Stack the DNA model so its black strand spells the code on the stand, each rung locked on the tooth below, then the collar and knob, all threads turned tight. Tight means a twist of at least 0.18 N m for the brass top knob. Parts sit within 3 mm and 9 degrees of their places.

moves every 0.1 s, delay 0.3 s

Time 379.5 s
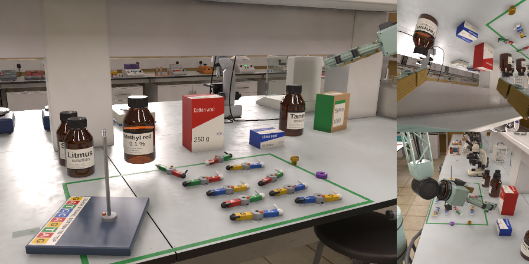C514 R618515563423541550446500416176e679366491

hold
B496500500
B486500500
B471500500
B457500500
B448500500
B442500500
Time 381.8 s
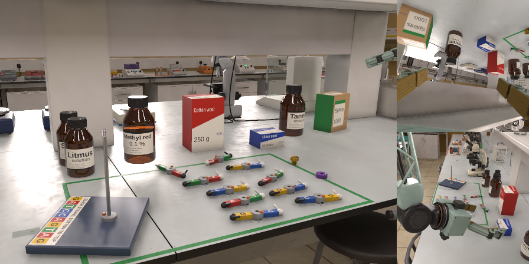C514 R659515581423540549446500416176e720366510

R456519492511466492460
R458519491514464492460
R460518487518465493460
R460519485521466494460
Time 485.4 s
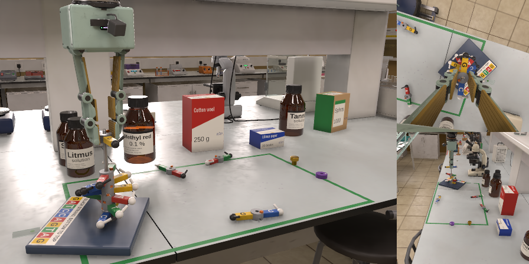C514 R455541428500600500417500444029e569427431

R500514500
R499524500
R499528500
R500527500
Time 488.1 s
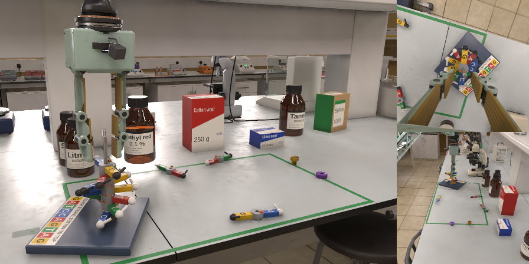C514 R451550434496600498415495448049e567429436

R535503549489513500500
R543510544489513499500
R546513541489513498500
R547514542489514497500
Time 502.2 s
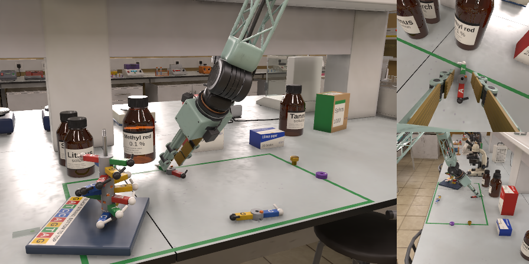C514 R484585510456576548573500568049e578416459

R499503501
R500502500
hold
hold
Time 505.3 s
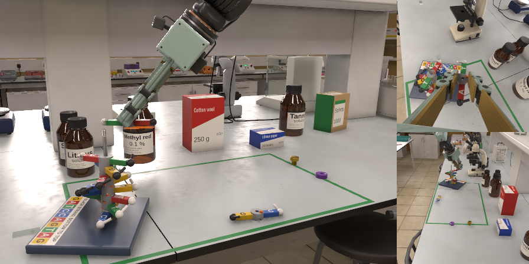C514 R463536451436577504503497600029e601388442

R492504479498492500500
R495504490498496501500
R498503497
hold
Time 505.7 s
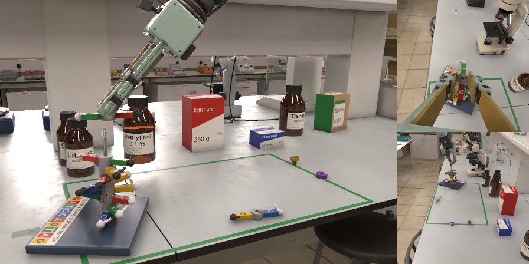C514 R457529432437576485475499597029e600388440

hold
hold
hold
R501505500
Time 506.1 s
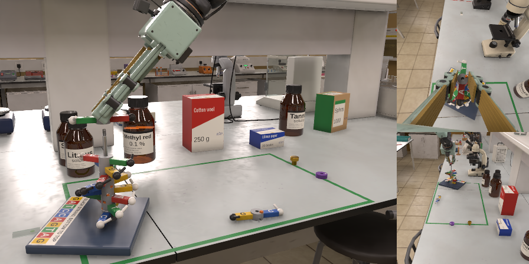C514 R456530429437575481472500596029e599390440

R501510500
R500511500500501500500
R500509501
R500508500
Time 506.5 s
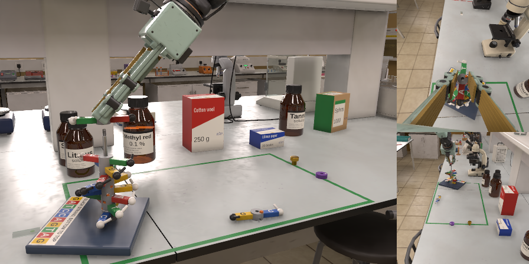C514 R456531429437575481472500596029e599390440

R500509500
R500509500
R500508500
R500508500
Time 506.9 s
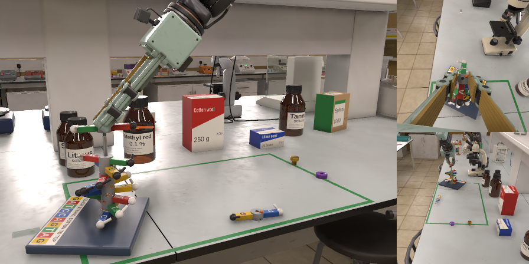C514 R456535429437575482473501596029e597392440

R500508500
hold
R501507500501500499500
hold
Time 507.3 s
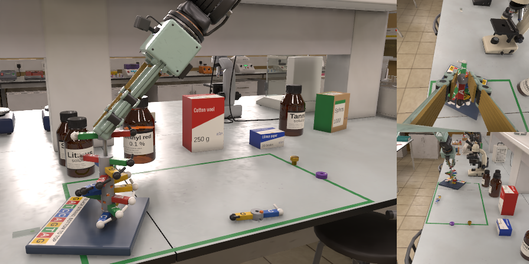C514 R456538429437575482473500596029e595393440

hold
R500504500
R500502500
hold
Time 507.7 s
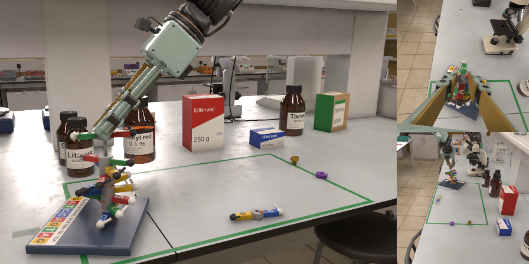C514 R456538429436575482473500596029e595393440

R501502500
hold
hold
R500503500
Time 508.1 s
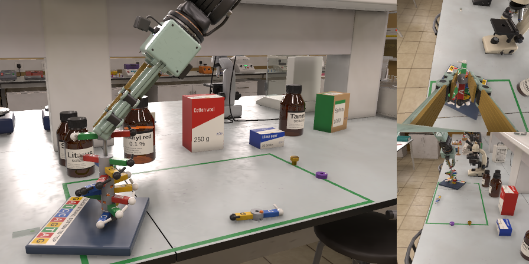C514 R456538429437575482473500596029e595393440

R500503500
R500503500
hold
hold
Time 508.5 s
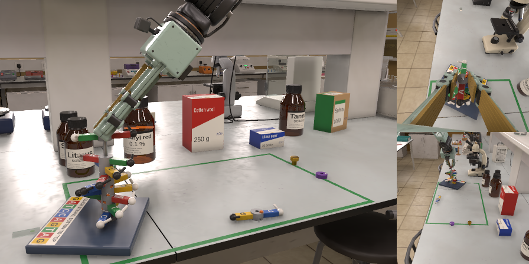C514 R456539429437576482473500596029e595393440

hold
R500505500
R500511500
R500515500
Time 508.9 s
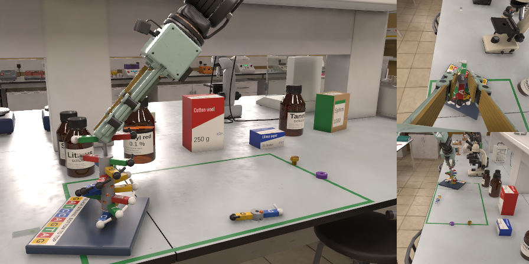C514 R456540429437576482473500596029e594394440

R500514500
R500511500
R500510500
R501507500
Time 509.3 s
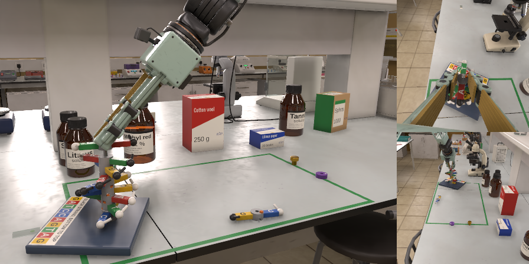C514 R456544429437576482473500596029e593396440

R500504500
R500502500
hold
hold
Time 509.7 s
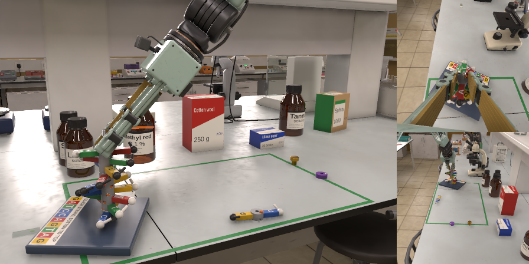C514 R456548429437575482473500596029e591398440

R500502500500500500520
hold
hold
hold
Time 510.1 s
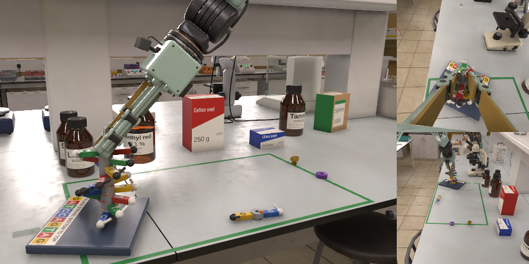C514 R456548429437575482473500596029e590398440

hold
hold
R504495501
R510487503500499500500
R522478507499497499500
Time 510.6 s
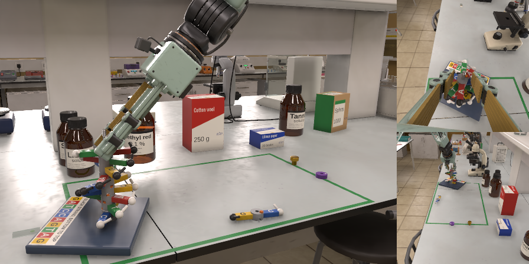C514 R456548429437575482473500596049e590398440

R536475511498495498500
R545483513498493495500
R546498510499493491500
R544513508500494488500
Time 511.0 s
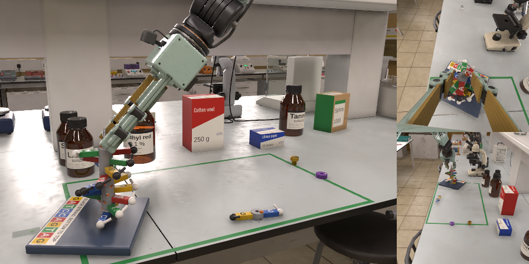C514 R460543430437575481471500596049e595394441

R544521505501495486500
R546525505503497484500
R547528504504498483500
R548526504505500483500
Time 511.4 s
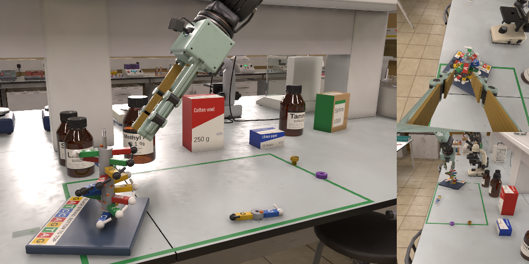C514 R478540434446580475464504593049e604386446

R551523505507501483500
R554525505508503482500
R557527505509504482500
R559531505510506482500
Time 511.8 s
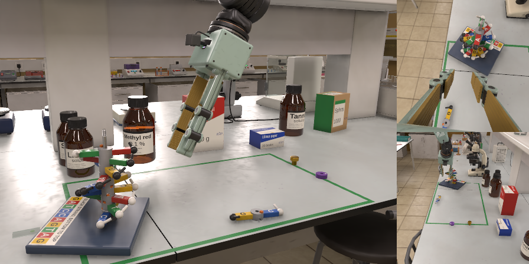C514 R497550436463590477463508592049e605385446

R558533505511507484500
R549536504510507486500
R537537503507505489500
R522532502504503491500
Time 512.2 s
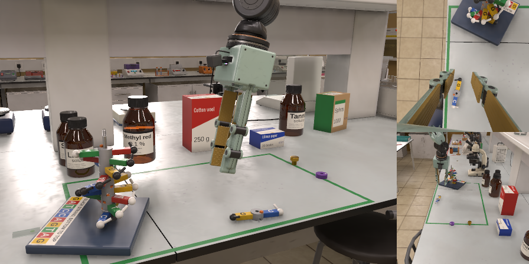C514 R520561438483598489470506595049e606384442

R511525501502502494500
R504514500
R501506499501500498500
hold
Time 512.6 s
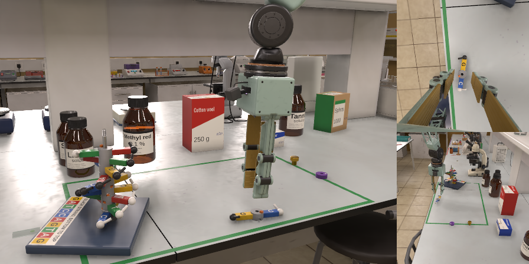C514 R536575439497600499478501597049e599389438

hold
R501509501
R501517501
R500521500
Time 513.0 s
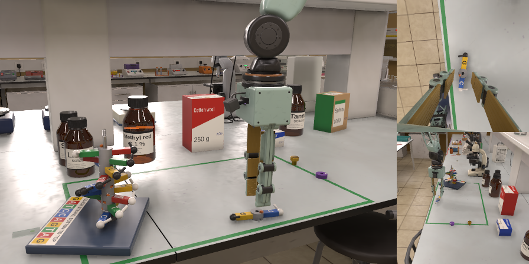C514 R537579439500600500478500598049e596392438

R500519500
R501514500
R500512500
R500507500
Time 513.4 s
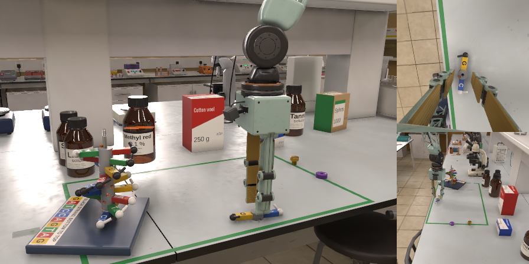C514 R537584440501600500478500598049e593396438

R500504500
hold
hold
R500500500500500500460
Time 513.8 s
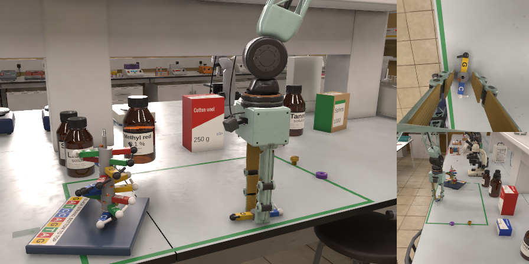C514 R537589439500600500478500598049e589399438

R500500500500500500460
R500500500500500500460
hold
R500500500500500500461
hold
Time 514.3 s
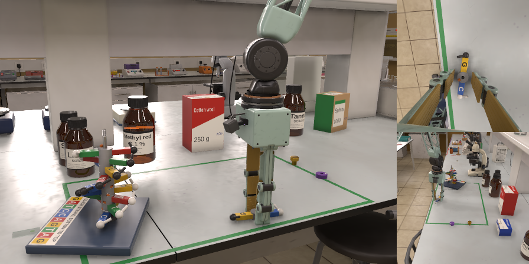C514 R537590440500600500478500598045e589399438

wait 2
R498489499500502501500
R494477499500505502500
R485464498500514502500
R474459497500523501500
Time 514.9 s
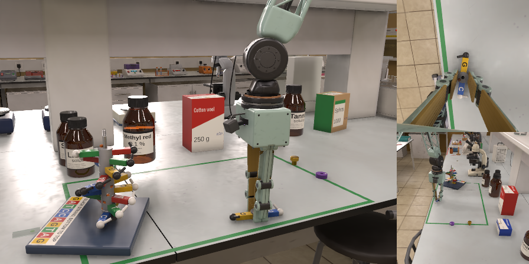C514 R537590440500600500478500598029e589399438

R464458495500532499500
R458461494500536498500
R455465495499538499500
R455467495499539500500
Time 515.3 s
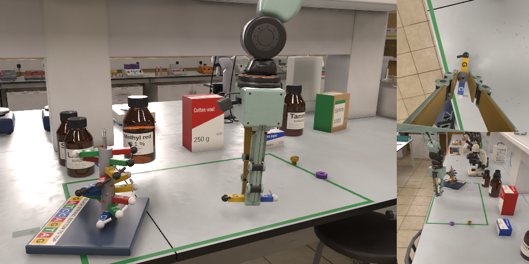C514 R531577439497600500497500600029e596392437

R456468494500539501500
R456470493500539501500
R456472494500539501500
R456473494500539501500
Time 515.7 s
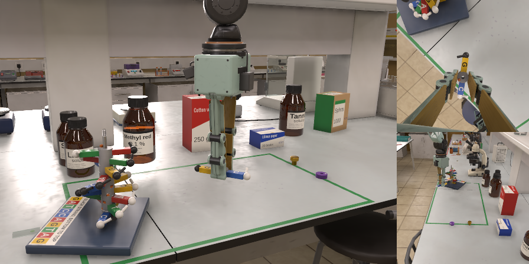C514 R514561437501600500549500587029e596392435

R455473494500539501500
R456473494500539501500
R455474494500539501500
R455475494500539501500
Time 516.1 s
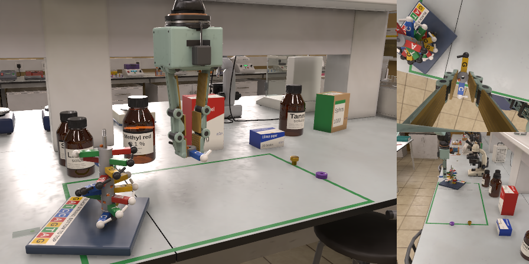C514 R496549434501600500588499547029e592396434

R454477494501538501500
R454479494501538502500
R456484494500534502500
R461491495500528502500
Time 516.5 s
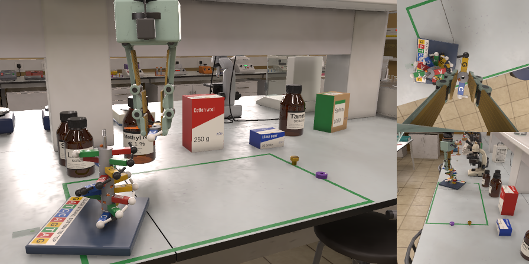C514 R478537431502600500600498492029e584405433

R469501496500519502500
R479508496500510503500
R489508498
R496503500500501502500
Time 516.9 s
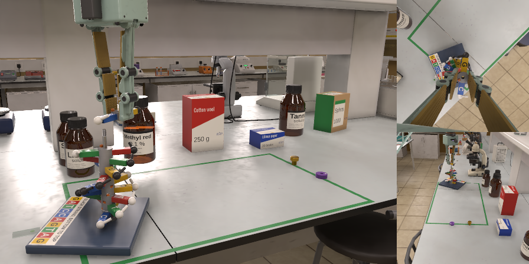C514 R460529429502600500585498447029e574419432

hold
hold
R501504499
R501506499
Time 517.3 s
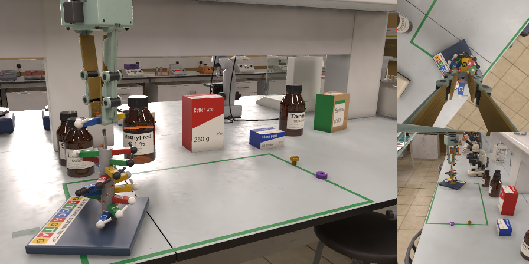C514 R455531428500600500579500439029e570424431

R500507499
R499506500
R499507500
R500508500
